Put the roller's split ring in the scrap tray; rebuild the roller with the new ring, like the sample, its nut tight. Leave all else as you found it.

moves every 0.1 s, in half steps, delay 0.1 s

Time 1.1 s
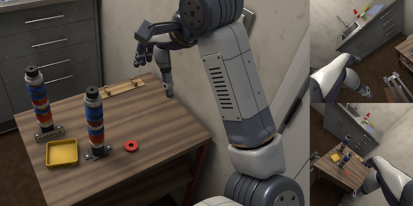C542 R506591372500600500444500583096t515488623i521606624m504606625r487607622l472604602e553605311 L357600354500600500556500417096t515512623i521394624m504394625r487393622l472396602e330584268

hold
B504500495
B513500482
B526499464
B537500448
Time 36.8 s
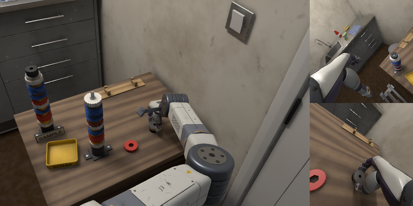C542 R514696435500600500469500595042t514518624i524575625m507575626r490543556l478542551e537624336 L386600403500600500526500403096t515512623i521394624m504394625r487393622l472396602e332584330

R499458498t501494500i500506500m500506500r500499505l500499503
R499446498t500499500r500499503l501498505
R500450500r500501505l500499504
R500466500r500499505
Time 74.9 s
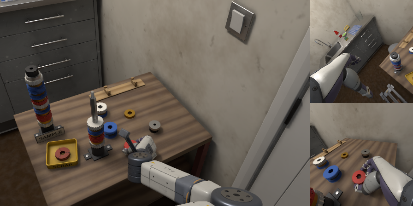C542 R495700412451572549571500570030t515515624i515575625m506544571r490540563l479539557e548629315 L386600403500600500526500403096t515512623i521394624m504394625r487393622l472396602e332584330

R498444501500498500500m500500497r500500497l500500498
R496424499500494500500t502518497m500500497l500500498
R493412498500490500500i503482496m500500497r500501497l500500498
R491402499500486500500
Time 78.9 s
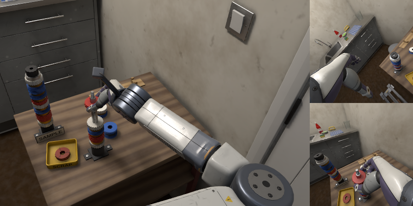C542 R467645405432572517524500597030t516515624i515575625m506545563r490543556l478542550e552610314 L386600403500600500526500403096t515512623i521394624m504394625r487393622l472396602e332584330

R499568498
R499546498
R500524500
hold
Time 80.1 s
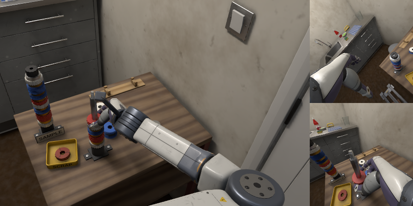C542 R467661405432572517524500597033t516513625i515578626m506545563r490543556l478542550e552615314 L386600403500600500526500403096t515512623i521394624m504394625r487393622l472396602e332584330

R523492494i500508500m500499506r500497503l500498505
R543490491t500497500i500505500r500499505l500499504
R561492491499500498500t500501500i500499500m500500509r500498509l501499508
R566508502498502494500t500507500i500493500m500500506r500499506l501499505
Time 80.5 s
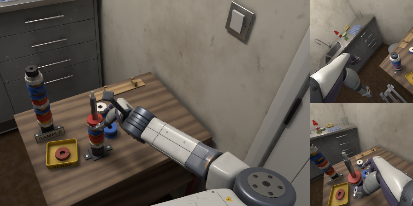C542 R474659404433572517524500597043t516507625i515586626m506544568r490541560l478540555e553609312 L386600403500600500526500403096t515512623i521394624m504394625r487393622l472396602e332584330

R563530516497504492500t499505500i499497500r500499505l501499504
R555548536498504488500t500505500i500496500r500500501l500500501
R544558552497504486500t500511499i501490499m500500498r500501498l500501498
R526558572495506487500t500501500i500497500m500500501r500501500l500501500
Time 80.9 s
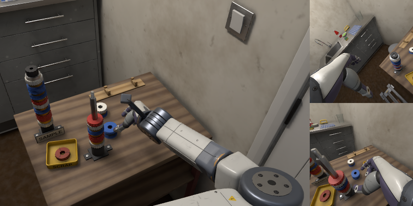C542 R487666408438577517527500596034t515513625i515580626m506544574r490540566l479539559e554605309 L386600403500600500526500403096t515512623i521394624m504394625r487393622l472396602e332584330

R509552584496506489500t500498500i500503500m500500501r500500501l500500501
R497548592498506488500
R494546596498506488500
R498548594498506488500e434564570
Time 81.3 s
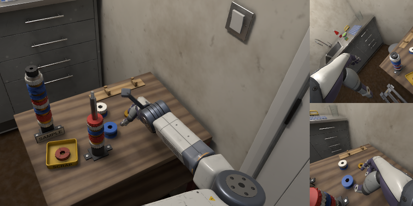C542 R489678426445582517530500595034t515514624i515580625m506544574r490540566l479539560e547624320 L386600403500600500526500403096t515512623i521394624m504394625r487393622l472396602e332584330

R503550590497506486500e431548569
R509552586497506486500e430538565
R513552578495506487500
R515540559497506491500
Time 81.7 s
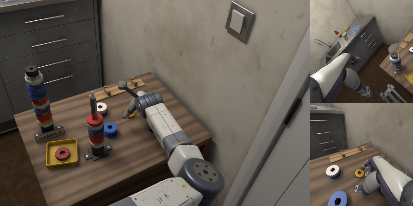C542 R490689445453587516533501594034t515513624i515581625m506544574r490540566l479539560e533635334 L386600403500600500526500403096t515512623i521394624m504394625r487393622l472396602e332584330

R510526539500504494500
R505514520501502496500
R503504508
hold
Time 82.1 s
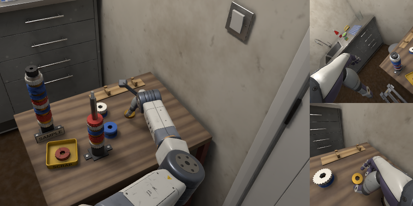C542 R492694452457589516535501594034t515513624i515581625m506544574r490540566l479539560e523638341 L386600403500600500526500403096t515512623i521394624m504394625r487393622l472396602e332584330

R501500502
hold
hold
hold
R498508501
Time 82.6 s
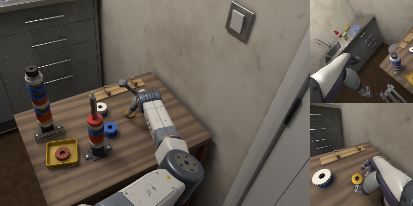C542 R492694452457589516535500594034t515513624i515581625m506544574r490540566l479539560e523638342 L386600403500600500526500403096t515512623i521394624m504394625r487393622l472396602e332584330

R497516503
R493526505
R493530505
R492524503
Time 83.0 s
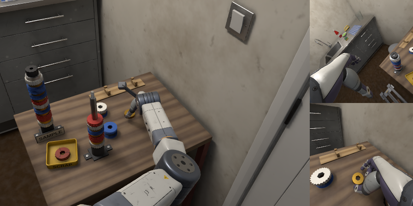C542 R491699453457589516535500594034t515513624i515581625m506544574r490540566l479539560e520640343 L386600403500600500526500403096t515512623i521394624m504394625r487393622l472396602e332584330

R498514501t500506500i500494500
R500506500t500513500i500488500
R500504500i500488500
Rt500504500i500495500
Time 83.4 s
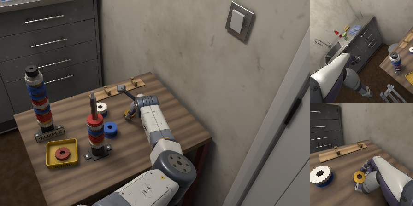C542 R491701453457589516535500594024t515520625i515574626m506544574r490540566l479539560e519641343 L386600403500600500526500403096t515512623i521394624m504394625r487393622l472396602e332584330

Rt500504499i501495499m500500499r500500499l500500499
Rt500511497i501488497m500500497r500500497l501500497
Rt501516496i502484496
Rm500500497r500500497
R500492500t501518496i502482496m500500497r500500497l501500498
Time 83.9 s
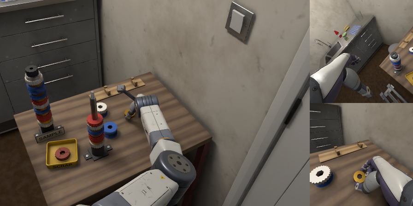C542 R491701453457589516535500594023t515520624i515572625m506544572r491540564l479539558e519641343 L386600403500600500526500403096t515512623i521394624m504394625r487393622l472396602e332584330

R500478500m500500497l500500498
R497456499m500500497r500500497l500500498
R495436491500496500500m500500497r499500497l500500498
R491418480500490500500
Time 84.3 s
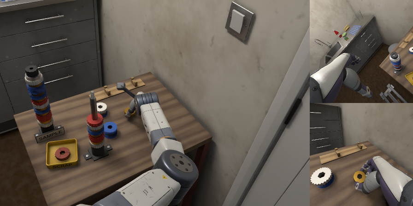C542 R490695453457589516535500594022t515521624i515572625m506544568r491540560l479539555e522639342 L386600403500600500526500403096t515512623i521394624m504394625r487393622l472396602e332584330

R485406469500486500500m500500497r500501497l500501498
R480400462500482500500e546456481
R479398459500478500500
R478398457500478500500m500501498r499501499l500501498
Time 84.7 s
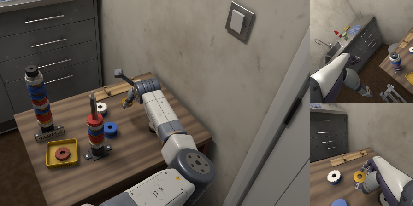C542 R487678447456589512527500596022t515521624i515572625m506544565r490541558l479540553e530633339 L386600403500600500526500403096t515512623i521394624m504394625r487393622l472396602e332584330

R478394457500478500500
R478396457498478501500
R476396457499478503500r500501499
R476396457499478503500
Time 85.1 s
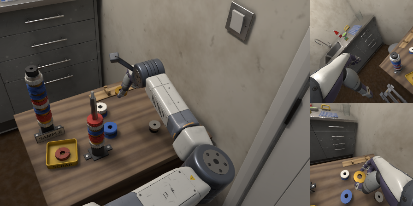C542 R483657438456589505511500599023t515521624i515572625m506545563r490541557l478541551e536625336 L386600403500600500526500403096t515512623i521394624m504394625r487393622l472396602e332584330

R478398457500478500500
R478402455500478500500
R474412452500476500500
R470440445498474501500e509478495
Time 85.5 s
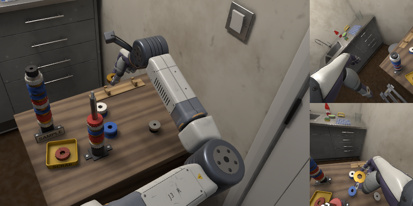C542 R478635428455589498496500600023t515521624i515572625m506545563r490542556l478541551e539618335 L386600403500600500526500403096t515512623i521394624m504394625r487393622l472396602e332584330

R466466436498472501500
R464488428500470500500
R464500428500472500500
R470504445499478503500
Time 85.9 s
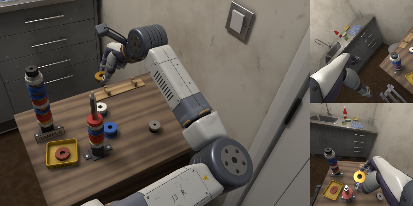C542 R471627414457589489476500597023t515521624i515572625m506545563r490542556l478541551e541615332 L386600403500600500526500403096t515512623i521394624m504394625r487393622l472396602e332584330

R481504464499484503500
R490502484
hold
R500500500
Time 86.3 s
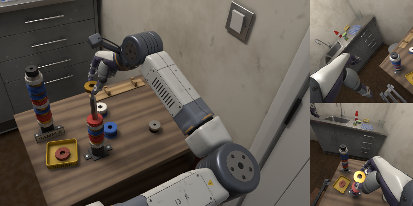C542 R466627406457589484464500593023t515521624i515572625m506545563r490542556l478541551e543615330 L386600403500600500526500403096t515512623i521394624m504394625r487393622l472396602e332584330

hold
hold
R500504500500498500500
R499512498
R499524498500498500500
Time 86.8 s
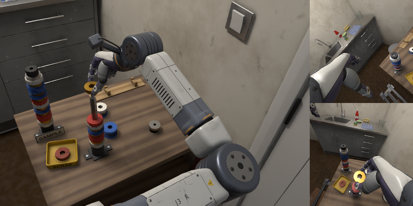C542 R466628406457589483464500593023t515521624i515572625m506545563r490542556l478541551e543615330 L386600403500600500526500403096t515512623i521394624m504394625r487393622l472396602e332584330

R499532498500498500500
R500532500
R500530500
R500522500
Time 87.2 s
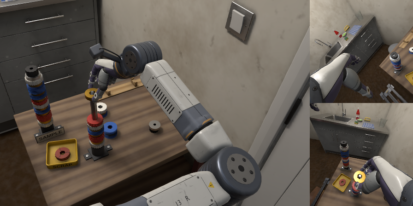C542 R466635405458589483463500593023t515521624i515572625m506545563r490542556l478541551e544616328 L386600403500600500526500403096t515512623i521394624m504394625r487393622l472396602e332584330

R500514500
hold
hold
hold
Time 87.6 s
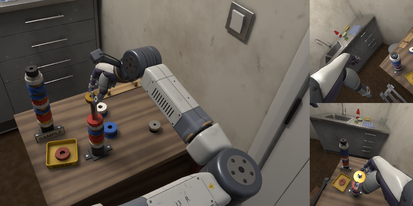C542 R466637405458589483463500593023t515521624i515572625m506545563r490542556l478541551e544617328 L386600403500600500526500403096t515512623i521394624m504394625r487393622l472396602e332584330

R499516498
R500536500
R500558500
R502570499
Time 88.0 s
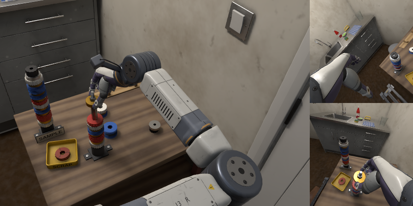C542 R466642405458589483463500593023t515521624i515572625m506545563r490542556l478541551e545617327 L386600403500600500526500403096t515512623i521394624m504394625r487393622l472396602e332584330

R502566499
R500556500
R499536498
R499520498
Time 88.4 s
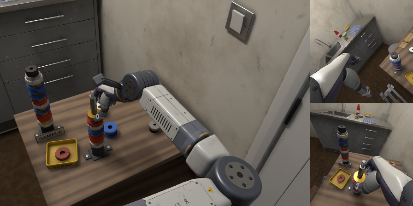C542 R466656405458589483463500593023t515521624i515572625m506545563r490542556l478541551e545621325 L386600403500600500526500403096t515512623i521394624m504394625r487393622l472396602e332584330

hold
hold
hold
R500500500t501509498i501491498
R500502500t501500500i500499500
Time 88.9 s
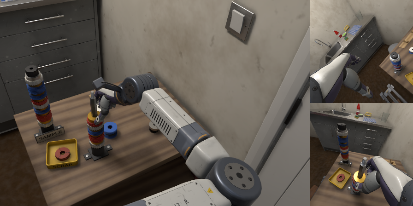C542 R466657405458589483463500593023t515521624i515572625m506545563r490542556l478541551e545621325 L386600403500600500526500403096t515512623i521394624m504394625r487393622l472396602e332584330

R500500500t500498500i500502500
R502496499t500496500i500504500
R510494503t500492500i501508500m500499503r500499502l500499501
R522492509t500493500i500507500m500500506r500497503l501498505
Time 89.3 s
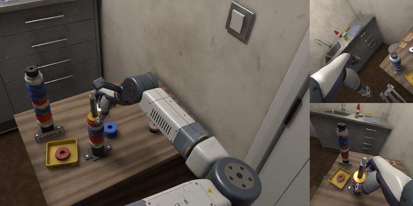C542 R466657405458589483463500593028t515518624i515576625m506545563r490542556l478541551e545621325 L386600403500600500526500403096t515512623i521394624m504394625r487393622l472396602e332584330

R542490517t500496500i500504500m500500506r500499506l500499504
R556494525t500496500i500504500m500500506l500499503
R558512532498500507500t500496500i500504500m500499505r500500503l500500502
R552534539494500513500m500499504r500500502e492514507
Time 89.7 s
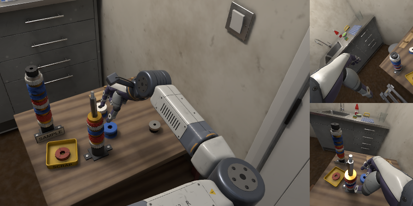C542 R476656410457589483463500593038t515511624i515583626m506544571r490540562l478539555e546620324 L386600403500600500526500403096t515512623i521394624m504394625r487393622l472396602e332584330

R540558545492502518500m500500503r500500502l501500502
R526576550492502520500r500500502
R511586554492502524500r500500502l500500502
R502586554492502524500r500500502l500500502
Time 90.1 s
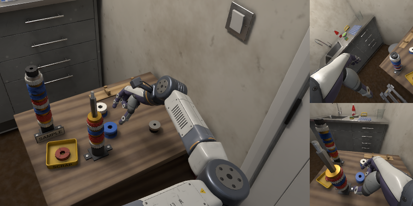C542 R483668419445581478463500593041t515508624i515585626m506544574r490540564l479539557e542626328 L386600403500600500526500403096t515512623i521394624m504394625r487393622l472396602e332584330

R501584551491502522500
R504578547492502520500
R506560536493502515500
R506538523495502510500
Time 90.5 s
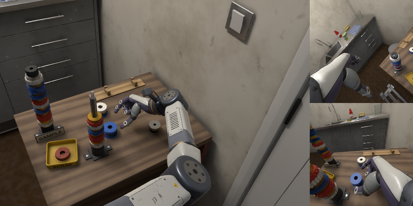C542 R483685429432569474464500593041t515508624i515585626m506544574r490540566l478539559e526639338 L386600403500600500526500403096t515512623i521394624m504394625r487393622l472396602e332584330

R504520511
R503508503501502502500
R503502501
hold
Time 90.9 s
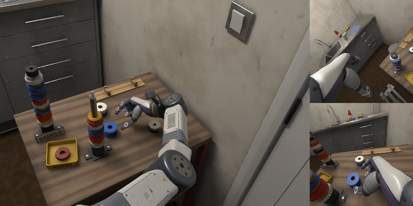C542 R483688431429566474465500594041t515508624i515585626m506544574r490540566l478539559e519641343 L386600403500600500526500403096t515512623i521394624m504394625r487393622l472396602e332584330

hold
hold
R497508499
R490516497
R483528493
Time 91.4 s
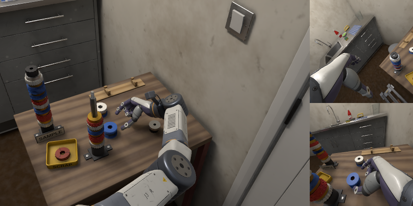C542 R483689432429566474465500594041t515508624i515585626m506544574r490540566l478539559e519641343 L386600403500600500526500403096t515512623i521394624m504394625r487393622l472396602e332584330

R478536491
R476540492
R478534493
R483526493
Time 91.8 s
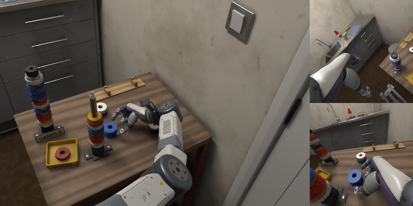C542 R479696430429566474465500594041t515508624i515585626m506544574r490540566l478539559e516645342 L386600403500600500526500403096t515512623i521394624m504394625r487393622l472396602e332584330

R487522494
R490514497
R496508499t500506500i500495500
R497504499t500512500i500489500
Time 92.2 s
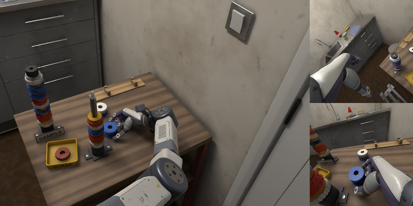C542 R476701429429566474465500594041t515508624i515585626m506544574r490540566l478539559e515647342 L386600403500600500526500403096t515512623i521394624m504394625r487393622l472396602e332584330

R498502501t500512500i500489500
Rt500510500i500489500
R500502500t500501500i500496500
Rt501508499i502490498m500500497r500500498l501500498
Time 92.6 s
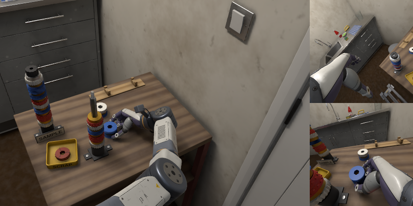C542 R475701429429566474465500594030t515516625i514577626m506544574r490540566l478539559e514647342 L386600403500600500526500403096t515512623i521394624m504394625r487393622l472396602e332584330

Rt501514497i502484496r500500497
R499500498t501516497m500500497l501500497
R499492498t501519497i502482497m500500497r500500497
R500480500m500500497r500500497l501500498e518490496
R500460500m500500497l500500498
